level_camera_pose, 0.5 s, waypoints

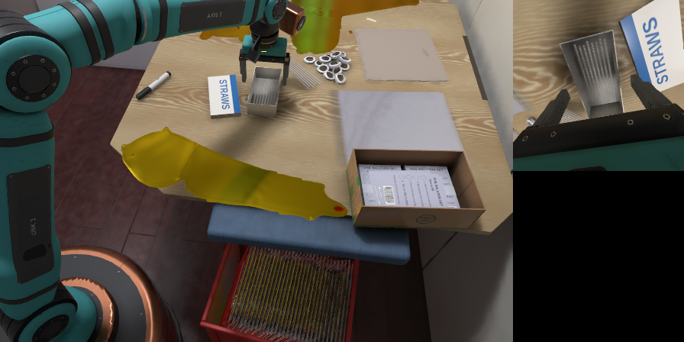R 16 687 828, 0 100 0, -99 0 14, 103. Camera 1508, -1 81 59, 100 1 0
R504672457500600500401500514103

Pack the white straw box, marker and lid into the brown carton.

R505683458500600499401500514098
